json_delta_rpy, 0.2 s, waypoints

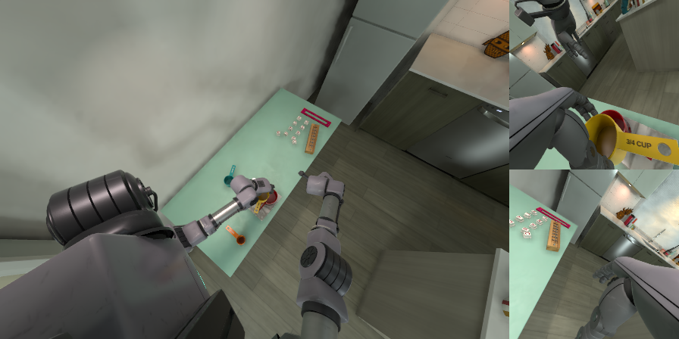R 617 89 207, 0 0 -100, 100 0 0, 96, tips 15 -12 123, 26 105 124, 5 106 125, -16 106 122, -40 102 103. L 377 219 155, 0 0 -100, -96 29 0, 71, tips 15 2 124, 24 -84 125, 5 -85 125, -12 -43 56, -28 -40 51. Base. Camera 195 48 1030, 24 33 -92, 81 -59 0

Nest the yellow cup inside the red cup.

{"right": {"position": {"x": -0.1, "y": 0.1, "z": 0.0}}, "left": {"position": {"x": 34.7, "y": -14.6, "z": -8.6}, "rotation": {"roll": 0.2, "pitch": 0.0, "yaw": -16.7}, "grip": 0.59, "thumb": {"thumb_x": 1.0, "thumb_y": -20.9, "thumb_z": 0.3}, "index": {"index_x": -0.9, "index_y": 9.2, "index_z": -0.1}, "middle": {"middle_x": 0.0, "middle_y": 10.1, "middle_z": -1.4}, "ring": {"ring_x": 0.2, "ring_y": 0.8, "ring_z": 0.7}, "little": {"little_x": 0.2, "little_y": -0.1, "little_z": -0.1}}, "base": {"forward": -0.2, "left": 0.0, "turn_left": 0.0}}
